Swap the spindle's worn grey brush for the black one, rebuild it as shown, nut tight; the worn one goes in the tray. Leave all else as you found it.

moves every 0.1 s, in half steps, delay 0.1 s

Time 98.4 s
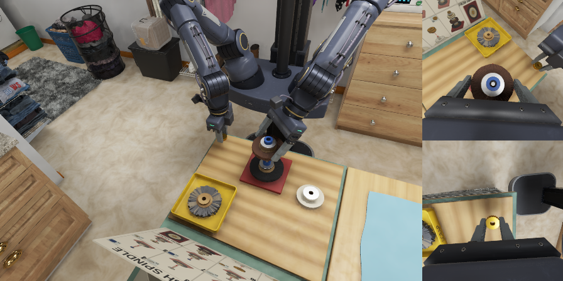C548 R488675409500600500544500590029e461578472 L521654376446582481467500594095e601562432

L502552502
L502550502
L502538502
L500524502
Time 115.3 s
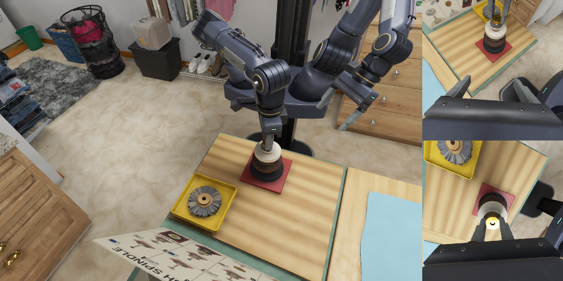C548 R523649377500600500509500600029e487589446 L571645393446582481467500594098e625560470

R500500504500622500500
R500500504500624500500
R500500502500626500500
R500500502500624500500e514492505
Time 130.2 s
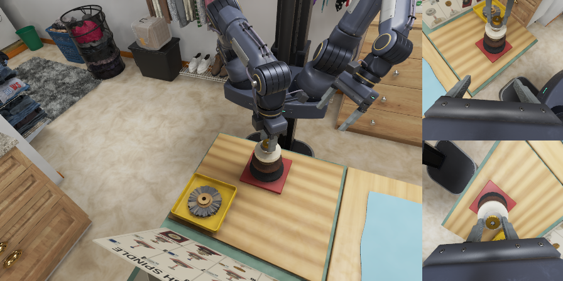C548 R523650377500600499552500414041e498581450 L571645393446582481467500594098e625560470

R500498502500372500500
R500498502500376500500
R500498504500376500500
R498500502500374500500
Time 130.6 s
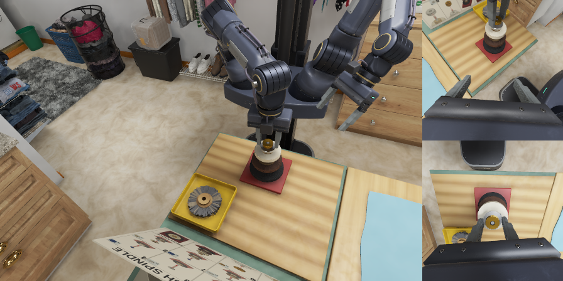C548 R523650376500600500599500487041e494584449 L571645393446582481467500594098e625560470

R500498504500372500500e476516489
R500498504500374500500
R498498502500374500500
R498500502500374500500
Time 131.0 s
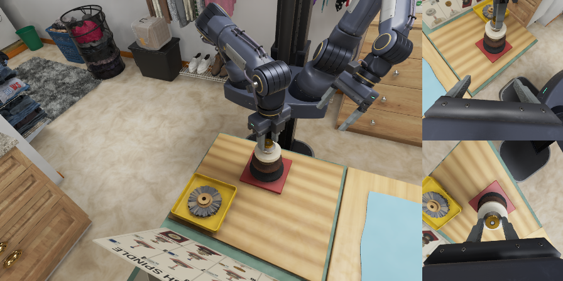C548 R523650377500600500571500571041e489587447 L571645393446582481467500594098e625560470

R500498502498374500500
R500498504498376500500
R500498504500374500500e482520491
R498500502500376500500
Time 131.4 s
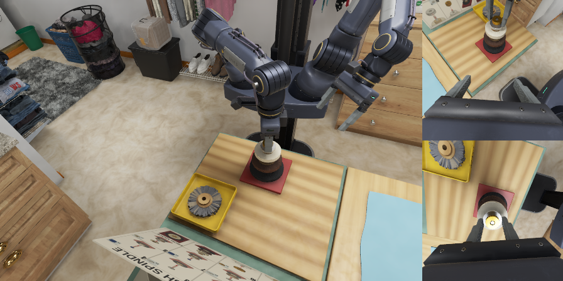C548 R523650377500600500489500599041e486590446 L571645393446582481467500594098e625560470

R498500502500374500500
R498498504498374500500
R500498504498372500500
R500498502500372500500
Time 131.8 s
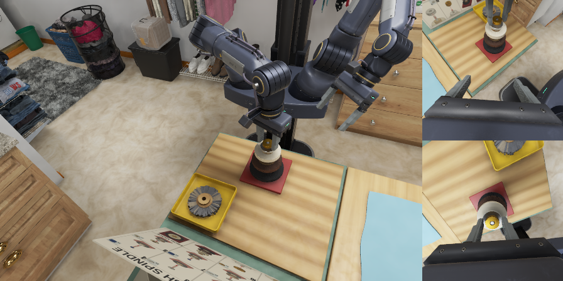C548 R523650377500600500416500554041e483593444 L571645393446582481467500594098e625560470

R500500502500380500483e490522490
R500498502500422500500
hold
R500498504500496500500
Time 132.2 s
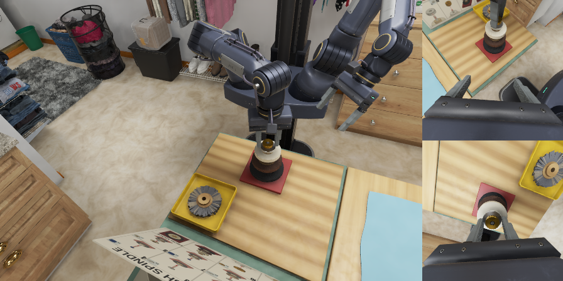C548 R523650376500600500400500500041e482595443 L571645393446582481467500594098e625560470

hold
hold
hold
R498500502500500500493
R498500502500500500504
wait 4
R500500502500550500500
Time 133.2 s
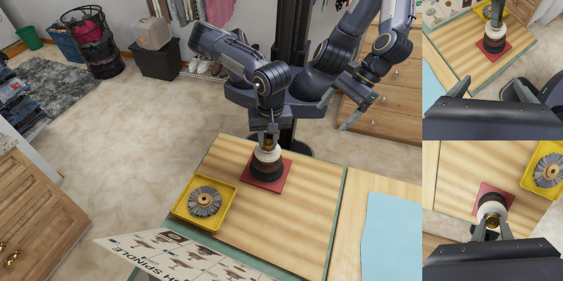C548 R523650377500600500400500500029e482595443 L571645393446582481467500594098e625560470

R500500502500600500500
R500500502500624500500
R498500502500626500500e508486506
R498500502500628500500
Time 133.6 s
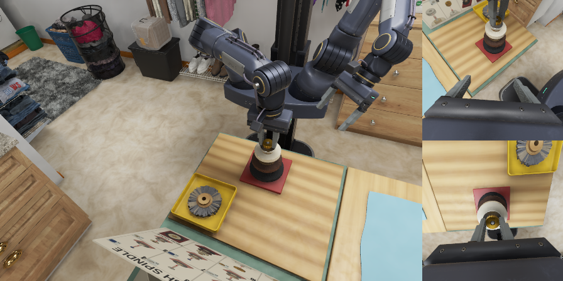C548 R524650377500600500421500562029e484592444 L571645393446582481467500594098e625560470

R498500502500626500500
R498500504500626500500
R498500504500628500500
R498500504500628500500e514488507
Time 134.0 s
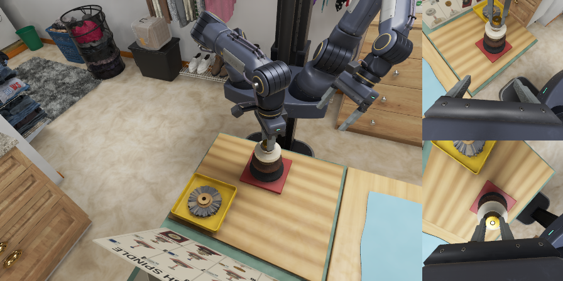C548 R524650377501600500488500599029e486590446 L571645393446582481467500594098e625560470

R498500504500628500500
R498500504500626500500
R498500504500628500500
R498500504502626500500
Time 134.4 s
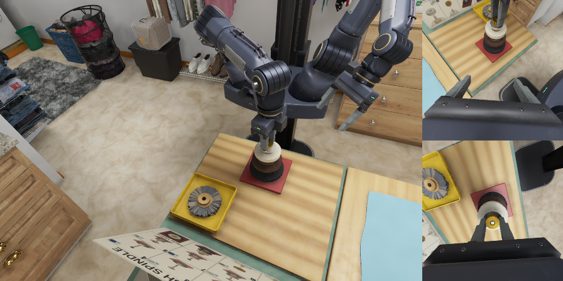C548 R524650376501600499578500562029e490586448 L571645393446582481467500594098e625560470

R498500504502626500500e518490503
R498500504500628500500
R500500504500626500500
R500500504500628500500
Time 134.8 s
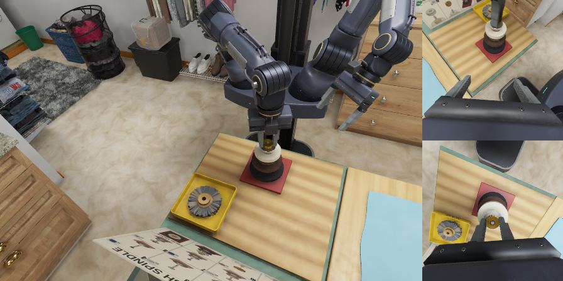C548 R523650376500600499599500489029e493584449 L571645393446582481467500595098e625560470

R500500504500628500500
R500500504500628500500e520494503
R500500504500626500500
R500500504500626500500
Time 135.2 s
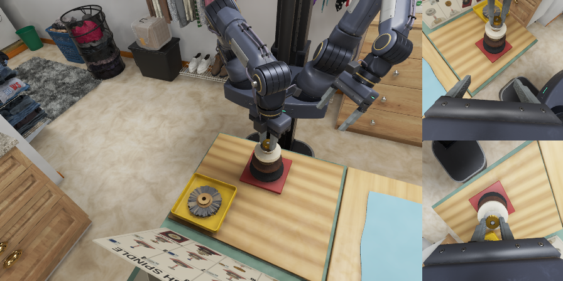C548 R523650376500600499543500410029e499581451 L571645393446582481467500594098e625560470

R500500504500628500500
R500500504500628500500
R500500504500616500515
R500500504500576500512
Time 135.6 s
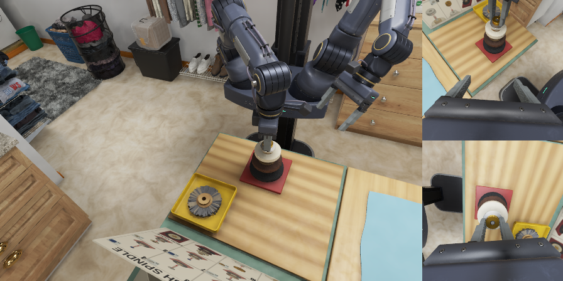C548 R523650377500600500456500410029e504580452 L571645393446582481467500594098e625560470

hold
hold
hold
R498498502
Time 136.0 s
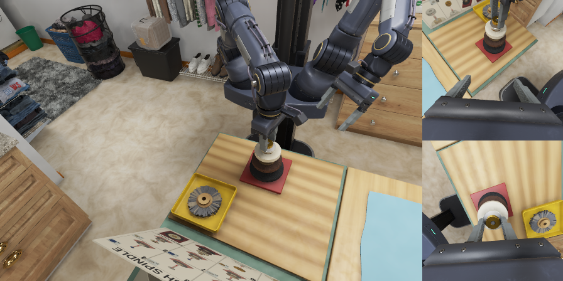C548 R524651377500600500437500423041e505579452 L571645393446582481467500594098e625560470

R498498502500492500500
R498498502500454500500
R498498502500412500500
R498498502500390498500
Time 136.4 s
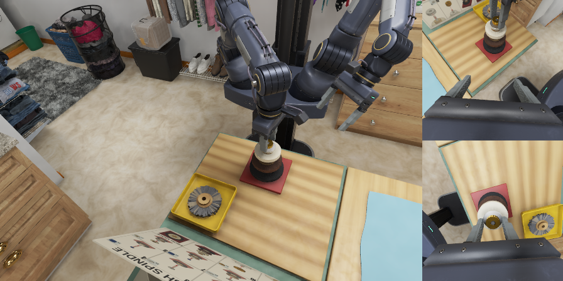C548 R523651377500600500455500411041e503580451 L571645393446582481467500594098e625560470

R500498502500384498500e470510493
R500498502498384500500
R500498502498380500500
R500498504500382500500
